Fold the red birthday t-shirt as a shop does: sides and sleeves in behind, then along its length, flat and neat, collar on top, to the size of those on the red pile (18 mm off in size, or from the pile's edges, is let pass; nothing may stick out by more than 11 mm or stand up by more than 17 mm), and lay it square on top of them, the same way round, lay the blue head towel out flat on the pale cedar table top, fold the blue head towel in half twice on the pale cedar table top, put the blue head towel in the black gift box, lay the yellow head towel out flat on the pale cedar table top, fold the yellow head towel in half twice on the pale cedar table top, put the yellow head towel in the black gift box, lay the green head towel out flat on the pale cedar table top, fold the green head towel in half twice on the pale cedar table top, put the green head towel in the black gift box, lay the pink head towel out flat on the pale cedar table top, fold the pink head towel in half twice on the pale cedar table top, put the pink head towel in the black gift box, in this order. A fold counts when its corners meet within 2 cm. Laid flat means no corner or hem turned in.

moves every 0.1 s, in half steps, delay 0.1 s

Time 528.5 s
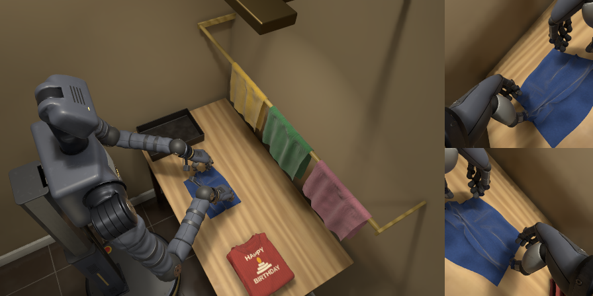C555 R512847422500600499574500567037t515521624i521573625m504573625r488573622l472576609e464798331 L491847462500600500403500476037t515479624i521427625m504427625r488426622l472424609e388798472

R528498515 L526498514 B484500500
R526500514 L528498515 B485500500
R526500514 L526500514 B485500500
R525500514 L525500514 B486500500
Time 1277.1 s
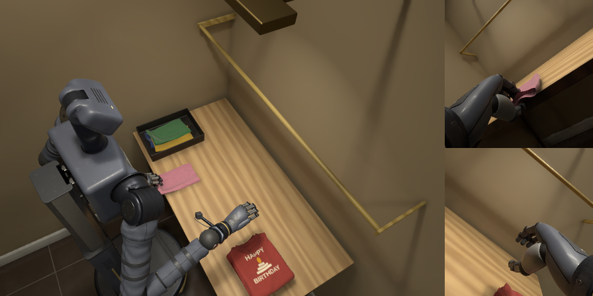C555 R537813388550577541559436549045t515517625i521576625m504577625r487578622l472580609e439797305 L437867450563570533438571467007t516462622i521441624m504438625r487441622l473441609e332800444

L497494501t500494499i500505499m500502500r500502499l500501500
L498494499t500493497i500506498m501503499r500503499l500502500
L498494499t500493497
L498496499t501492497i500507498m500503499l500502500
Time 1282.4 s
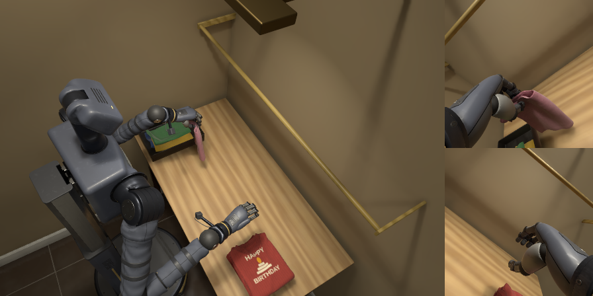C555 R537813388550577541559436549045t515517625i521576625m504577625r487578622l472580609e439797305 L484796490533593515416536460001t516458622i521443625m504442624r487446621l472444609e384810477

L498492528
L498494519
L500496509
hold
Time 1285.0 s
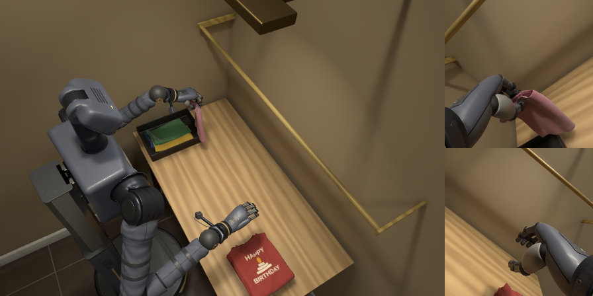C555 R537813388550577541559436549045t515517625i521576625m504577625r487578622l472580609e439797305 L484794517536592516416539462001t516458622i521443625m504442624r487446621l472444609e380802491

L500500542501498498500
L502500543
L502500543
L501500545
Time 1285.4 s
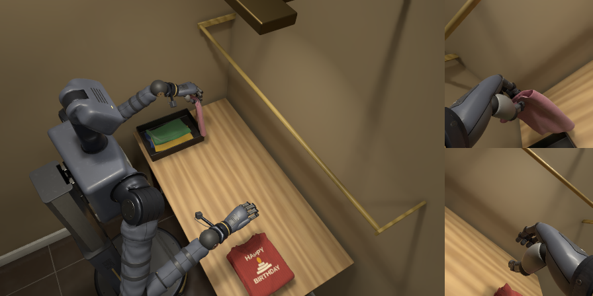C555 R537813388550577541559436549045t515517625i521576625m504577625r487578622l472580609e439797305 L484793528536592516417540461001t516458622i521443625m504442624r487446621l472444609e380799495

L501500545501498498500
L502500543
L502500538
L503502537
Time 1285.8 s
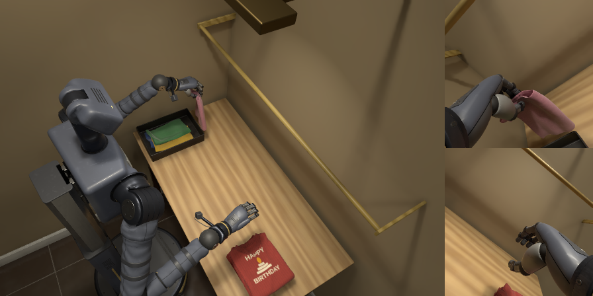C555 R537813388550577541559436549045t515517625i521576625m504577625r487578622l472580609e439797305 L485794537536592517417540460001t516458622i521443625m504442624r487446621l472444609e380797498

L505504537503500499500
L506508534
L506520529
L504530524
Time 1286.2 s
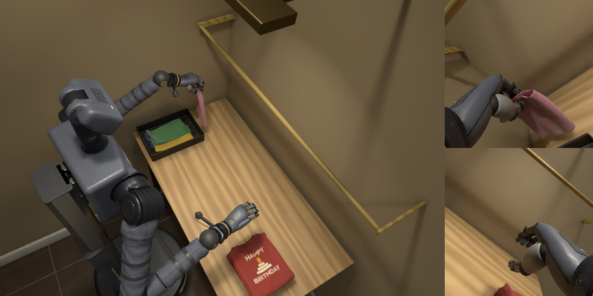C555 R537813388550577541559436549045t515517625i521576625m504577625r487578622l472580609e439797305 L486795545537591518417541461001t516458622i521443625m504442624r487446621l472444609e381795500

L503536512
L503536504
L500534500500498500500
L498530499
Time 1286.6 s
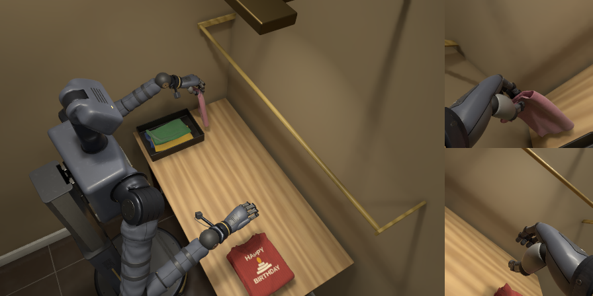C555 R537813388550577541559436549045t515517625i521576625m504577625r487578622l472580609e439797305 L487803547537591518418541461001t516458622i521443625m504442624r487446621l472444609e381797499

L500524500
L500518500
L500510500
hold
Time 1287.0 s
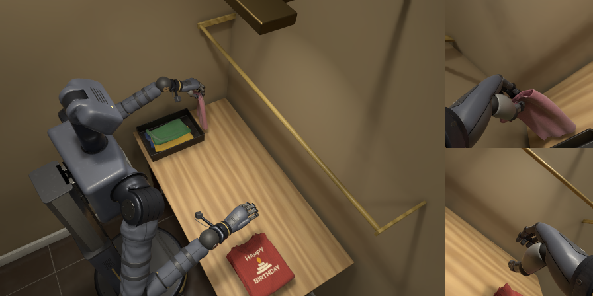C555 R537813388550577541559436549045t515517625i521576625m504577625r487578622l472580609e439797305 L486807547537591518418541460001t516458622i521443625m504442624r487446621l472444609e380798497

hold
hold
hold
hold
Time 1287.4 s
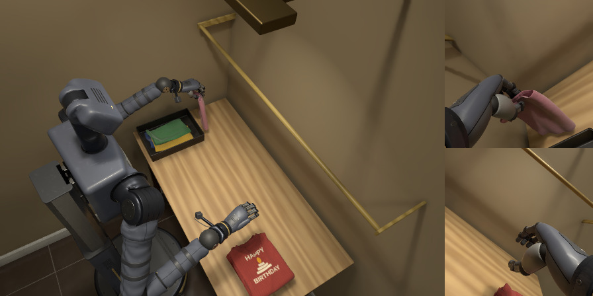C555 R537813388550577541559436549045t515517625i521576625m504577625r487578622l472580609e439797305 L486808547537591518418541460001t516458622i521443625m504442624r487446621l472444609e380798497

L501498498
hold
hold
hold
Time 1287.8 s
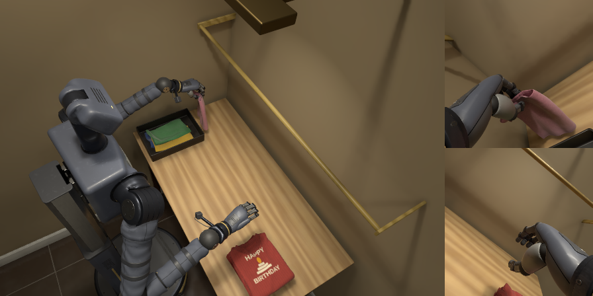C555 R537813388550577541559436549045t515517625i521576625m504577625r487578622l472580609e439797305 L487807547537591518418541460001t516458622i521443625m504442624r487446621l472444609e380798497

hold
hold
hold
hold
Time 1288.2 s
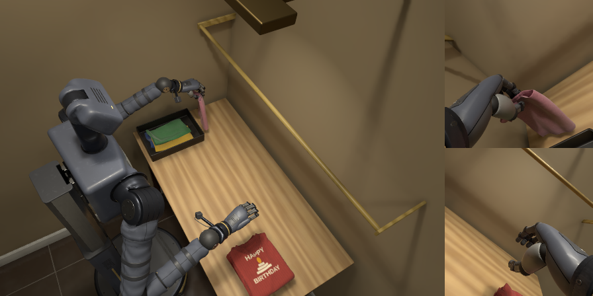C555 R537813388550577541559436549045t515517625i521576625m504577625r487578622l472580609e439797305 L487807547537591518418541460001t516458622i521443625m504442624r487446621l472444609e380798497

hold
hold
hold
hold
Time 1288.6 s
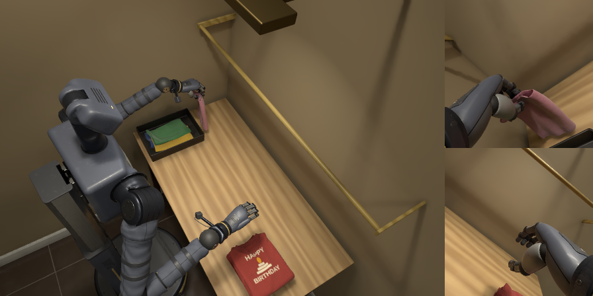C555 R537813388550577541559436549045t515517625i521576625m504577625r487578622l472580609e439797305 L487807547537591518418541460001t516458622i521443625m504442624r487446621l472444609e380798497

hold
hold
hold
L495500497
L489500495
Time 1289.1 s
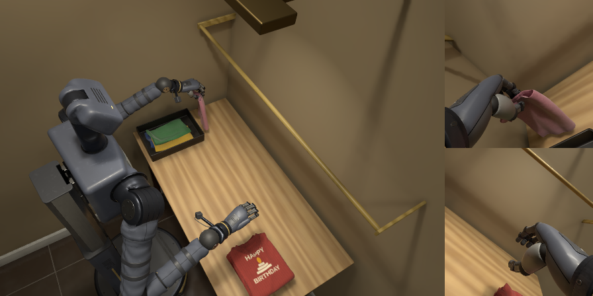C555 R537813388550577541559436549045t515517625i521576625m504577625r487578622l472580609e439797305 L487807547537591518418541460001t516458622i521443625m504442624r487446621l472444609e380798497

L482502492501500498500
L476502489
L471506486501500498500
L469508486501498498500
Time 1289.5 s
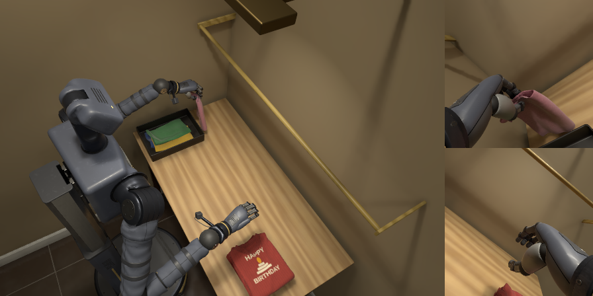C555 R537813388550577541559436549045t515517625i521576625m504577625r487578622l472580609e439797305 L483808545537591518418542460001t516458622i521443625m504442624r487446621l472444609e376799496

L469510486502498496500
L470510484
L470512484501498498500
L469514486501498498500
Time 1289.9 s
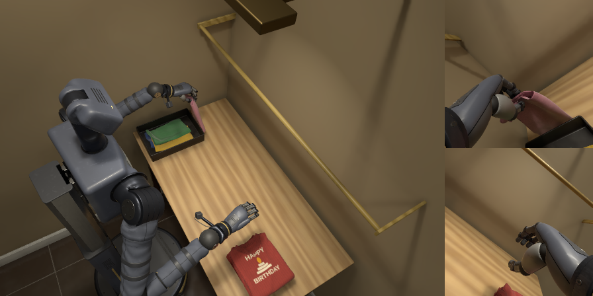C555 R537813388550577541559436549045t515517625i521576625m504577625r487578622l472580609e439797305 L477810542539590520419544460001t516458622i521443625m504442624r487446621l472444609e369801492

L469518486
L472518485501500498500
L472522485502498496500
L474522486
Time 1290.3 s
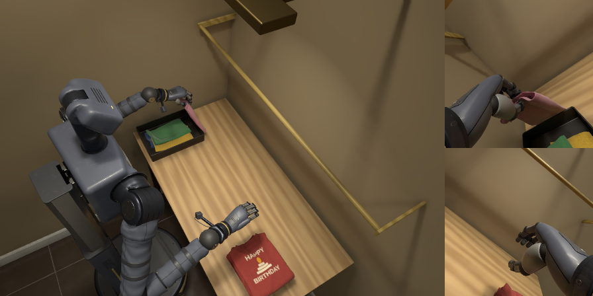C555 R537813388550577541559436549045t515517625i521576625m504577625r487578622l472580609e439797305 L470813539540589521420545460001t516458622i521443625m504442624r487446621l472444609e361802488

L474522486
L474522486501500498500
L473522487
L473524487501498498500
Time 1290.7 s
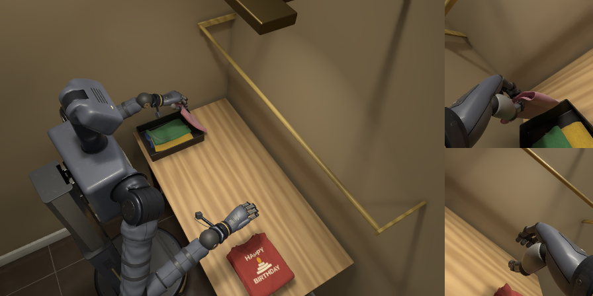C555 R537813388550577541559436549045t515517625i521576625m504577625r487578622l472580609e439797305 L464818535542588522422547459001t516458622i521443625m504442624r487446621l472444609e353803482

L475524488
L475524486
L477524487501498498500
L477526487
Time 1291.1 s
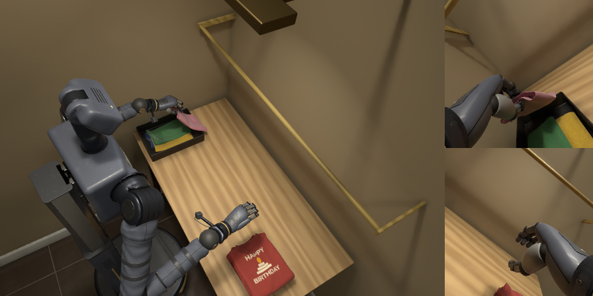C555 R537813388550577541559436549045t515517625i521576625m504577625r487578622l472580609e439797305 L459823533542588523423548459001t516458622i521443625m504442624r487446621l472444609e348803476

L477528487
L479528488501500498500
L480530491
L480530491
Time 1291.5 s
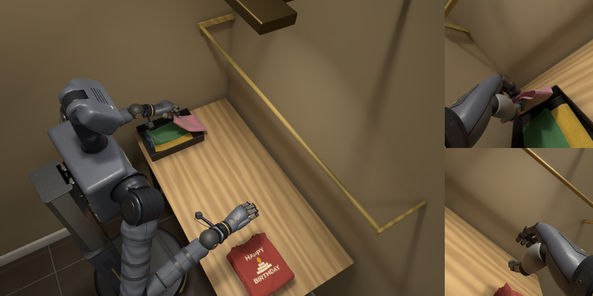C555 R537813388550577541559436549045t515517625i521576625m504577625r487578622l472580609e439797305 L455829530543587523423549458001t516458622i521443625m504442624r487446621l472444609e344802473

L478530490
L477530487501500498500
L477526487
L477524487
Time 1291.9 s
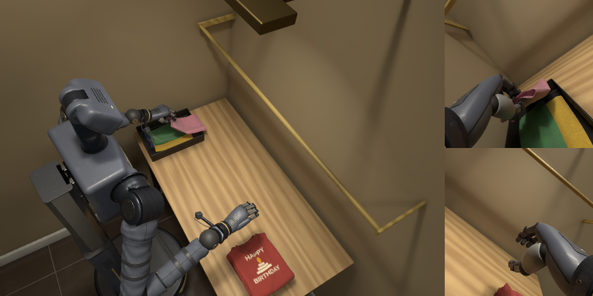C555 R537813388550577541559436549045t515517625i521576625m504577625r487578622l472580609e439797305 L450835528544587524424550459001t516458622i521443625m504442624r487446621l472444609e340801470

L475524486
L474522486
L473522487499500502500
L473520487498500504500
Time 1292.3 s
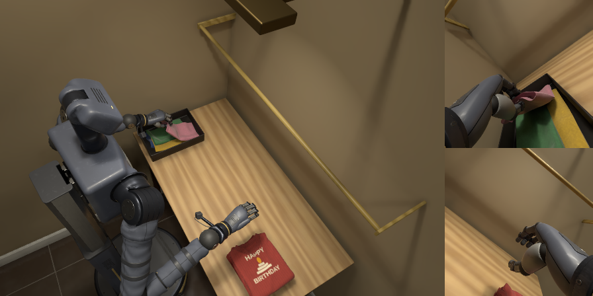C555 R537813388550577541559436549045t515517625i521576625m504577625r487578622l472580609e439797305 L445840525544586524424550459001t516458622i521443625m504442624r487446621l472444609e336799467

L474518486498500504500
L472518485498500504500
L471518486498500504500
L473516487497500505500
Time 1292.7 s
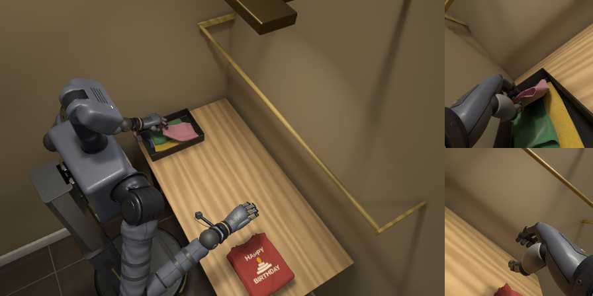C555 R537813388550577541559436549045t515517625i521576625m504577625r487578622l472580609e439797305 L438845522542588523423548458001t516458622i521443625m504442624r487446621l472444609e330796464

L475514486497500507500
L479510488497500507500
L484508492
L489506495498500504500
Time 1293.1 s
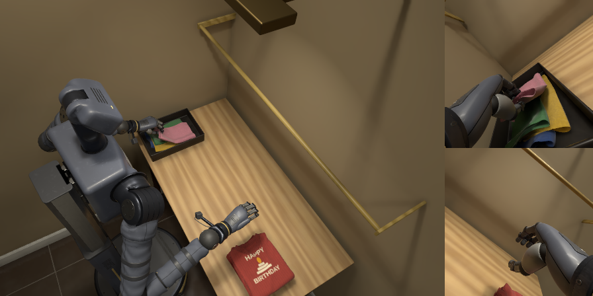C555 R537813388550577541559436549045t515517625i521576625m504577625r487578622l472580609e439797305 L433847519538590521421544457001t516458622i521443625m504442624r487446621l472444609e328795463

hold
hold
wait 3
L498502499497500501500
L496504498496500503500
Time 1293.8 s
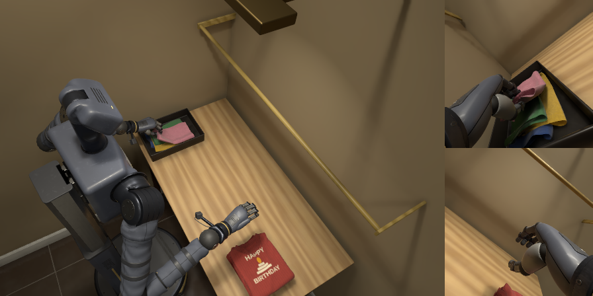C555 R537813388550577541559436549045t515517625i521576625m504577625r487578622l472580609e439797305 L432848519537591520420542457001t516458622i521443625m504442624r487446621l472444609e327794463

L496506498497500507500
L495508496496500509500
L495508496493500510500
L495508497491500514500
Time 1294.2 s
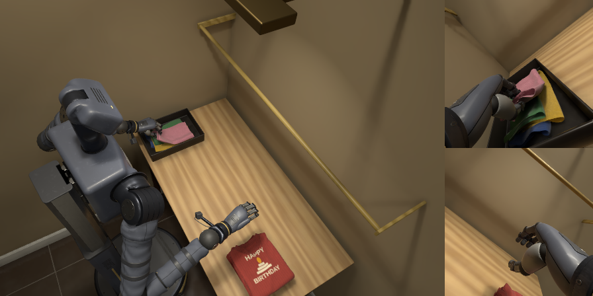C555 R537813388550577541559436549045t515517625i521576625m504577625r487578622l472580609e439797305 L431850518532593517418536455001t516458622i521443625m504442624r487446621l472444609e327794463

L496506498493500515500e510508498
L496504498495500511500
L498502499496500509500
hold
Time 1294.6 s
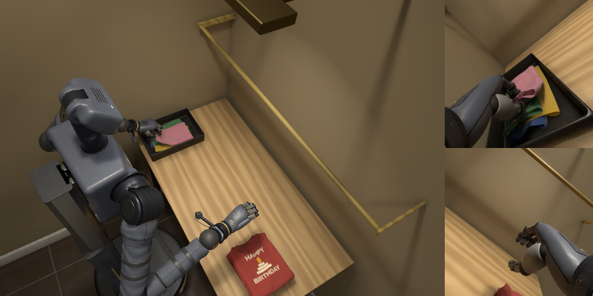C555 R537812388550577541559436549045t515517625i521576625m504577625r487578622l472580609e439797305 L430851517524596513416528454001t516458622i521443625m504442624r487446621l472444609e329795463

L500500500498500504500
hold
hold
hold
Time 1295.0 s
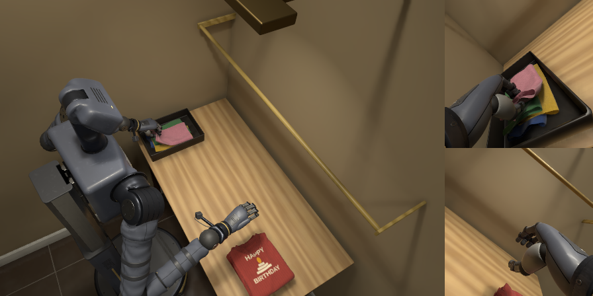C555 R537813388550577541559436549045t515517625i521576625m504577625r487578622l472580609e439797305 L429852517521597511415524453001t516458622i521443625m504442624r487446621l472444609e329795464

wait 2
L502498501
L504496502499500502500
Lt500494498i500506498r500499500l500498500
L502498501498500504500t499504501i500499500m500498501r500494500l500494500
L502496501t499509502i500496501m500496501r500492500l500492500
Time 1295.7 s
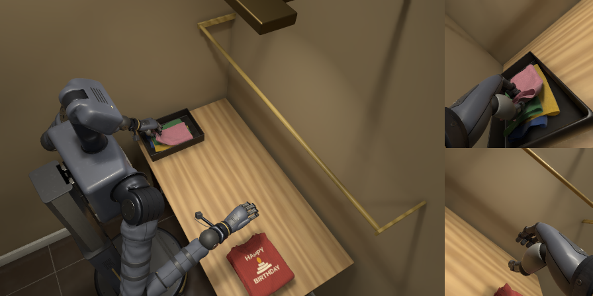C555 R537813388550577541559436549045t515517625i521576625m504577625r487578622l472580609e439797305 L430851517520597511414522453002t516459622i521443625m504442624r487444621l473442609e330796465

L502496501498500504500t499511502i500494501m500495501r500492500l500492500
L500498500t500511501i500493500m500494500r500494500l500493500
L500496500498500504500t500505501i500496500m500497500l500496500
Lt500505500i500495500m500495500r500495500l500495500
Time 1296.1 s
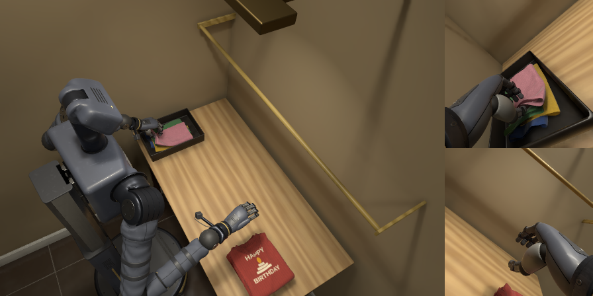C555 R537813388550577541559436549045t515517625i521576625m504577625r487578622l472580609e439797305 L430850518518598510414520453019t515470624i521436625m504436625r487436621l472434609e331796465

L498496499498500504500t500504500l500496500
L496498498t500505500i500495500m500495500r500495500l500495500
L495498497498500504500
L491498496t500504500i500495500m500495500r500495500l500496500
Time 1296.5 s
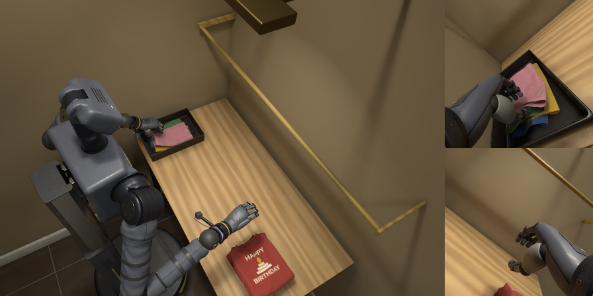C555 R537813388550577541559436549045t515517625i521576625m504577625r487578622l472580609e439797305 L429850517515599508414517453030t515476624i521430625m504430625r487430621l472428609e331796466

L491496496498500504500t500503500l500497500
L487492494496500503500t500504500i500496500m500496500r500496500l500496500
L488486492496500503500t500503500
L492484494499500502500
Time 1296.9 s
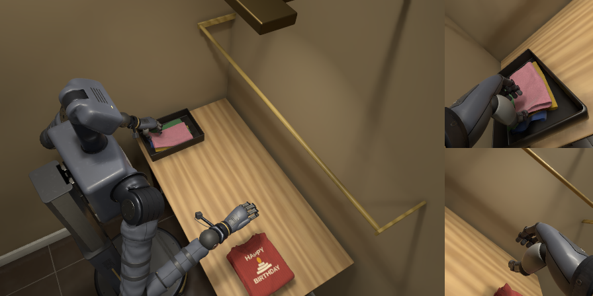C555 R537813388550577541559436549045t515517625i521576625m504577625r487578622l472580609e439797305 L427849516513599507413515452038t515479624i521426625m504426625r487426621l472424609e329794466

L495482497l500499500
L496480498t500501500
L498480499i500499500m500499500r500499500
L500480500
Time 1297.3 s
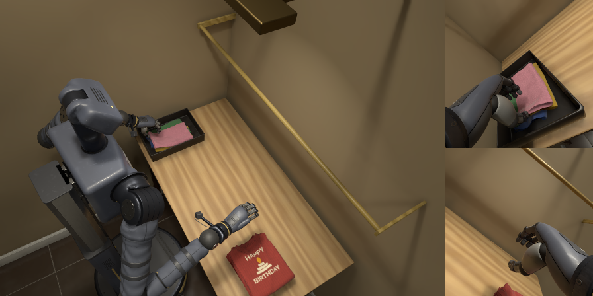C555 R537813388550577541559436549045t515517625i521576625m504577625r487578622l472580609e439797305 L426845515513599507413514452040t515481624i521425625m504425625r487425621l472423609e327793466

L500482500
L500486500
L500490500
L500494500
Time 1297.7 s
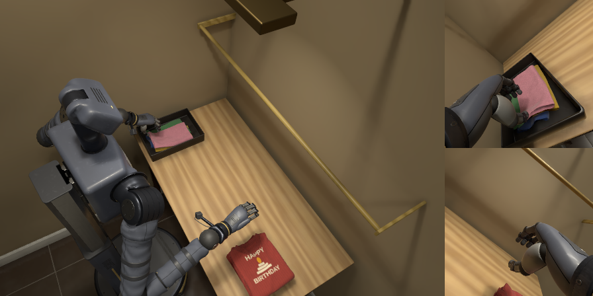C555 R537813388550577541559436549045t515517625i521576625m504577625r487578622l472580609e439797305 L426841515513599507413514452041t515481624i521425625m504425625r487424621l472423609e327792467

hold
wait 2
L499492502t500501500l500499500
L501482503499500502500
L504470502
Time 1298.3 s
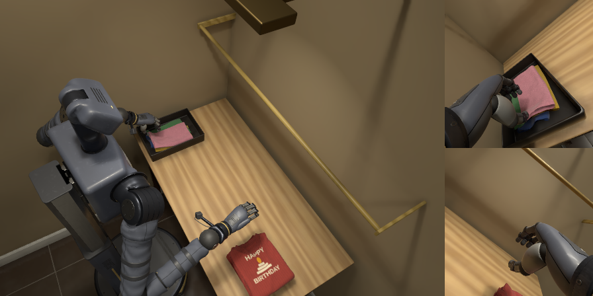C555 R537813388550577541559436549045t515517625i521576625m504577625r487578622l472580609e439797305 L426840516513599507413514452041t515481624i521425625m504425625r487424621l472423609e326791468

L509462504499500502500t500501500i500499500m500499500r501499500l500499500
L514460509498500504500
L522462510497500505500t500501500r500499500l500499500
L532466513497500505500
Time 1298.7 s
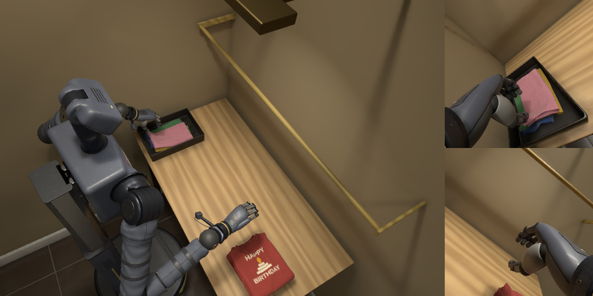C555 R537812388550577541559436549045t515517625i521576625m504577625r487578622l472580609e439797305 L427833516511599506413512452043t515482624i521424625m504424625r488424621l472421609e327791472

L544470514496500505500t500501500i500499500m500499500r500499500l500499500
L551474517496500505500
L553478518497500507500
L553480518497500507500
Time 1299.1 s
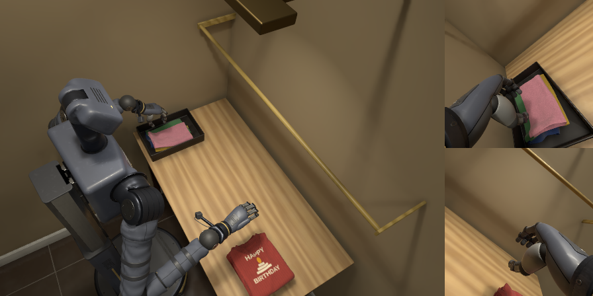C555 R537812388550577541559436549045t515517625i521576625m504577625r487578622l472580609e439797305 L437826520506600503413507452045t514483624i521423625m504423625r488423621l472420609e340794484

L552482516497500507500
L552486516497500507500
L552488516497500505500
L547490513496500505500
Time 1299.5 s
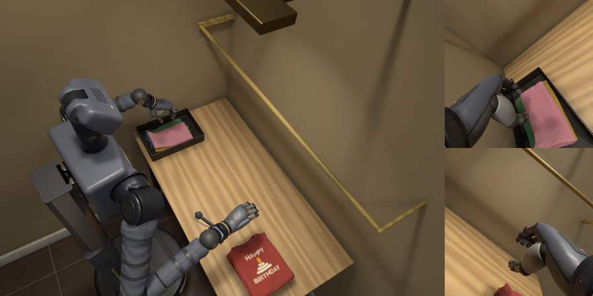C555 R537812388550577541559436549045t515517625i521576625m504577625r487578622l472580609e439797305 L447823523501600501412501452045t514483624i521423625m504423625r488423621l472420609e350795491

L539494511496500505500
L529496509498500504500
L522498506
L510498502
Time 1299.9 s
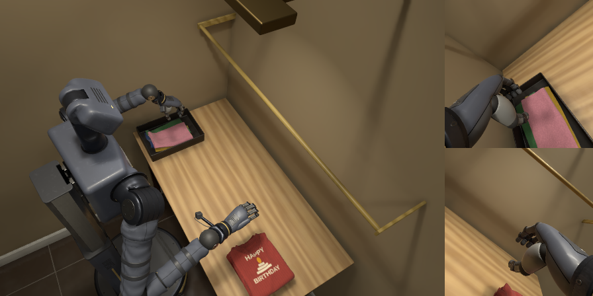C555 R537813388550577541559436549045t515517625i521576625m504577625r487578622l472580609e439797305 L455821526497600498412497452045t514483624i521423625m504423625r488423621l472420609e361796496

L502498501500500500500
hold
L500500500
hold
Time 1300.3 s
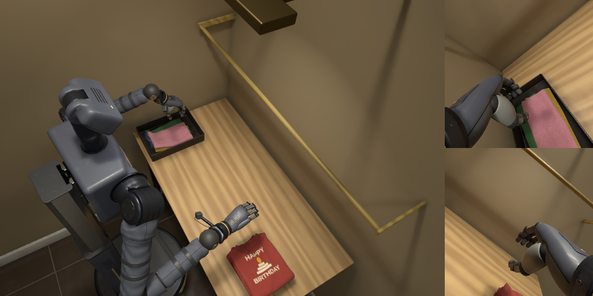C555 R537813388550577541559436549045t515517625i521576625m504577625r487578622l472580609e439797305 L457821526497600498412497452045t514483624i521423625m504423625r488423621l472420609e363796496

hold
L500502500
hold
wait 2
R497500496t500499500i500502501m500501500r500501500l500501500 L493500497501500498500t501501500i500499500m500499500r500499500l500499500
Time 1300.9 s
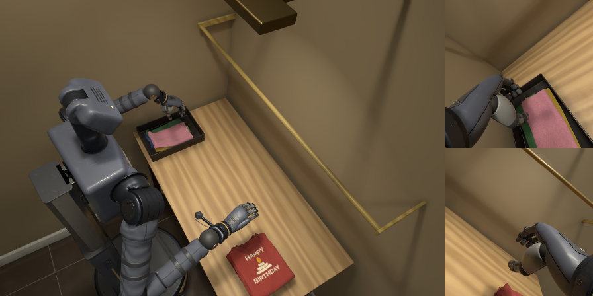C555 R537813388550577541559436549045t515517625i521576625m504577625r487578622l472580609e439797305 L457821526497600498412497452045t514483624i521423625m504423625r488422621l472420609e363796496

R493500490500502500500t500497500i500504501m500503500r500503500l500503500 L485498495503500495500t501503500i500497500m500497500r500497500l500497500
R486500482500504500500i500503500 L476496491504500491500
R482500478500504500500t500497500i500503500m500503500r500503500l500503500 L468494487508500488500t500504500i500497500m500497500r500496500l500497500
R479500475500506500500t500496500i500503500m500503500r500503500l500503500 L461496484509500485500t500504500i500497500m500497500r500497500l500497500
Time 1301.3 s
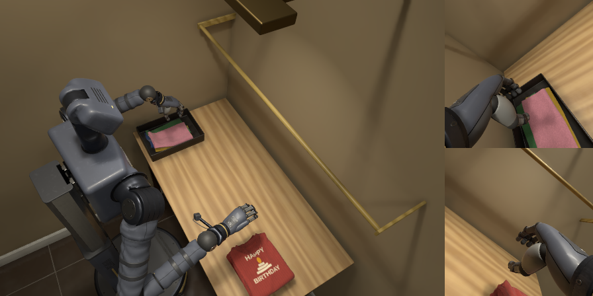C555 R535813385550577540560436548051t515514625i521580626m504580626r487581622l472583609e435795304 L452821524503600502412503452051t515486624i521420625m504420625r488419621l472417609e355796493

R476502471500506500500i500503500m500503500r500503500l500503500 L456496482508500482500t500504500i500497500m500497500r500497500l500497500
R475504468500506500500t500495500i500504500m500504500r501504500l500504500 L454498481509500480500t500504500i500496500m500496500r500496500l500496500
R475502468500506500500m500504500r501504500 L456498482511500481500t500503500
R475502468500508500500t500495500i500505500m500505500r500505500l501502500 L456500482510500483500t500505500i500495500m500495500r500495500l501498500
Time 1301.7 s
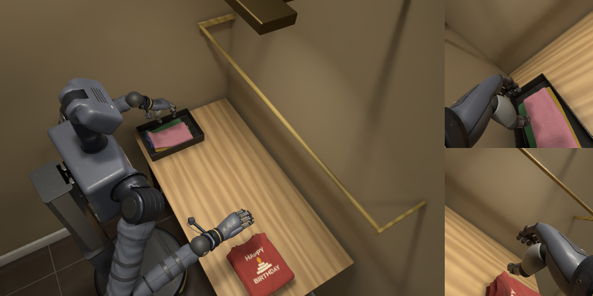C555 R530813378552577537562436545060t515509625i521585626m504585626r488585622l472588609e426791302 L444820521517598509414519453060t515491624i521416625m504416625r488415621l472412609e339794483

R475504468500508500500m500504500l501503499 L457500482510500483500t500503500m500497500r500497500l500498500
R475504468500506500500t500495500i500505500m500505500r500505500l500504499 L457502482510500483500t500505500i500495500m500495500r500495500l501498500
R475504468500506500500t500495500i500504500m500504500r500505500l500504499 L457504482510500483500l500496499
R473504468500508500500t500495500i500505500m500505500r500505500l500504499 L457506482508500482500t500506500i500495500m500495500r500495500l500495498
